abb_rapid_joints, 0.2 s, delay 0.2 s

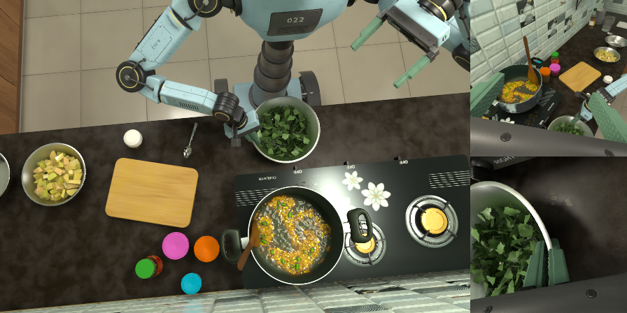R joints 36 53 -62 131 -133 64 61, 359 -123 73, 32 43 -84, 21 -90 -38, 4. L joints 94 39 -27 120 -87 88 18, 355 104 598, 54 -73 -42, -84 -49 -22, 110. Torso joints 322. Camera 667 -205 1276, -21 1 -98, 9 100 -1
T_ROB_R: MoveAbsJ [36.5,52.8,-62.0,130.7,-132.6,64.4,61.5], vmax, fine, tool0;
T_ROB_R: g_MoveTo 3.9;
T_ROB_L: MoveAbsJ [94.1,38.9,-27.5,120.0,-87.1,88.0,17.5], vmax, fine, tool0;
T_ROB_L: g_MoveTo 110.0;
Set_torso [322.0];

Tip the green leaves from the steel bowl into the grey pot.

T_ROB_R: MoveAbsJ [36.9,53.0,-61.7,131.2,-131.9,64.9,61.5], vmax, fine, tool0;
T_ROB_R: g_MoveTo 0.0;
